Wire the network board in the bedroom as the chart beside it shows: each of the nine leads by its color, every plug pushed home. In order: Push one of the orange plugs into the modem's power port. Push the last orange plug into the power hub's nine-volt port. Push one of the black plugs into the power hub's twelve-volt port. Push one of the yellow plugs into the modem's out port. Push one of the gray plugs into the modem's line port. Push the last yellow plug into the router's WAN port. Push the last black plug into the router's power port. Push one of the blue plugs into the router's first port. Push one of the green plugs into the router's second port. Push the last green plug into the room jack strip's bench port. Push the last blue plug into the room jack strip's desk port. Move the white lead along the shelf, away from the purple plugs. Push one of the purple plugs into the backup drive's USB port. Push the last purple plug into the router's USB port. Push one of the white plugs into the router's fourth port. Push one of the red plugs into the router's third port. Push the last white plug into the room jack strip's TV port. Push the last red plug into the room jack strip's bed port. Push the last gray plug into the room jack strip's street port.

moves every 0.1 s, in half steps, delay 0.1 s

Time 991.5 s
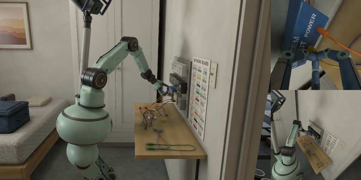C513 R567608670571570507430571508000t500493630i508503633m492503633e490504612

R493502500i480490483m520490483
hold
Rt500511492
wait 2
Rt500509493i482492484m518492484
Rt500500497i493498492m507498492
Rt500490501i507506497m493506497
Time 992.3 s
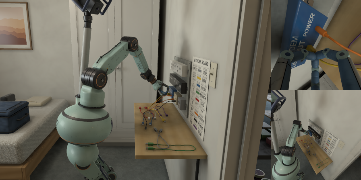C513 R567608670571570507430571508000t500492631i507502634m493502634e489504612

R496500501t500486503i512509499m488509499
Rt500488503i513511500m487511500
Ri509506501m492506501
Rt500498499i503502500
Ri500500501m500500501
